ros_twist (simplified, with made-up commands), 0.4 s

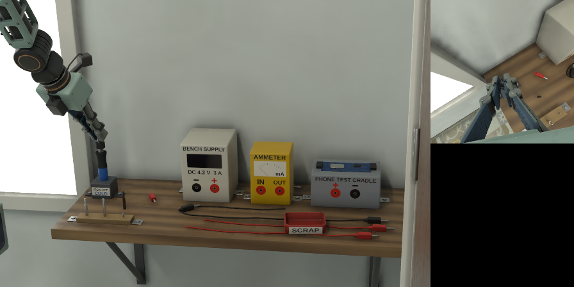R 665 20 161, 58 -14 -80, -23 -97 0, 9. Base. Camera -754 -712 664, 90 28 -33, 29 -96 -4

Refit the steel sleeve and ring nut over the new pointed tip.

twist: {linear: {x: 0.001, y: 0.000, z: 0.000}, angular: {x: 0.00, y: 0.01, z: 0.00}}
gripper: {position: 0.030}
cmd_vel: {linear: {x: 0.000, y: 0.000}, angular: {z: 0.000}}
